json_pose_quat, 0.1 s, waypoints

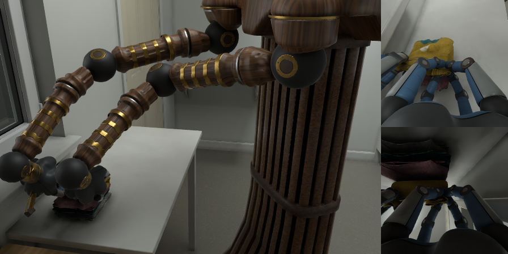R 711 -158 908, -28 -71 -64, 42 -69 58, 4, tips 0 -14 179, 12 -1 175, 0 9 176, -14 4 178. L 598 -96 907, -16 -76 -63, -88 -17 43, 7, tips 0 13 176, 13 4 177, -2 -14 178, -12 1 177. Base. Camera 573 926 1521, -28 -88 -38, -95 30 -1
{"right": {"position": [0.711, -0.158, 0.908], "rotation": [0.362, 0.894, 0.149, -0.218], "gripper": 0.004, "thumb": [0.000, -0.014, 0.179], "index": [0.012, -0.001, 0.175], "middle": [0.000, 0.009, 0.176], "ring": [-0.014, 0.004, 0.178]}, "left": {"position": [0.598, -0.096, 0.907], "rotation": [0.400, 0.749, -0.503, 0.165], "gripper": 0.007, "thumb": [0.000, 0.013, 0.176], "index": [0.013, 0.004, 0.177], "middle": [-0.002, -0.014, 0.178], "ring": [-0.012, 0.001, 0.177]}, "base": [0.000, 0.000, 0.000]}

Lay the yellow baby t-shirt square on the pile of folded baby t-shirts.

{"right": {"position": [0.715, -0.151, 0.888], "rotation": [0.375, 0.887, 0.148, -0.227], "gripper": 0.000, "thumb": [0.000, 0.000, 0.170], "index": [0.000, 0.000, 0.168], "middle": [0.000, -0.005, 0.167], "ring": [0.005, 0.000, 0.166]}, "left": {"position": [0.602, -0.088, 0.888], "rotation": [0.414, 0.745, -0.496, 0.165], "gripper": 0.000, "thumb": [0.000, 0.004, 0.171], "index": [-0.002, 0.000, 0.167], "middle": [0.000, 0.005, 0.166], "ring": [0.005, 0.000, 0.167]}, "base": [0.000, 0.000, 0.001]}
